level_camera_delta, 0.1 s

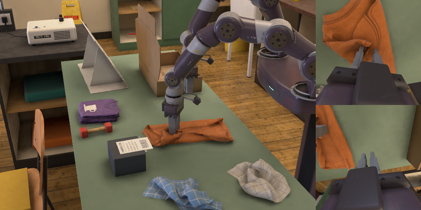R 124 705 1477, 1 100 0, -20 0 98, 14. L 58 792 1304, 1 100 -1, 36 0 93, 30. Base. Camera 815, 0 47 89, 100 1 0

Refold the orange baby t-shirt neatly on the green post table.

L503500510500500500500 B500500500
